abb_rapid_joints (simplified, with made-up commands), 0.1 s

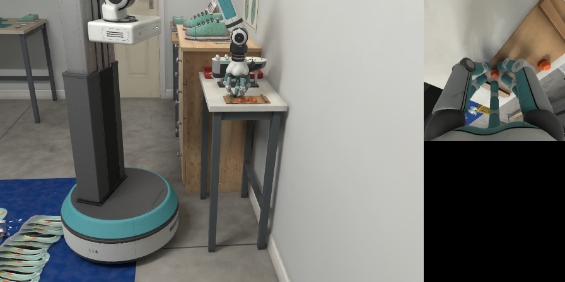R joints -8 49 104 1 27 94, 572 82 843, 0 0 -100, 5 -100 0, 30, tips 0 -23 147, 22 -7 147, 13 18 147, -13 19 146, -22 -7 146. Torso joints 772. Camera 830 -1531 1379, -20 88 -43, 97 23 3
MoveAbsJ [-8.1,49.3,103.8,1.2,26.5,94.0], v10, fine, tool0;
g_MoveTo 30.0;
Set_thumb [0.0,-23.3,146.6];
Set_index [22.0,-7.3,146.7];
Set_middle [13.4,18.3,146.7];
Set_ring [-13.4,18.8,146.4];
Set_little [-21.9,-7.4,146.5];
Set_torso [771.7];

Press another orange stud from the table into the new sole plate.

MoveAbsJ [-8.1,49.9,103.7,1.2,26.0,93.8], v40, fine, tool0;
Set_thumb [0.0,-23.1,146.6];
Set_index [21.7,-7.5,146.7];
Set_middle [13.0,17.8,146.6];
Set_ring [-13.1,18.8,146.5];
Set_little [-22.1,-7.3,146.4];
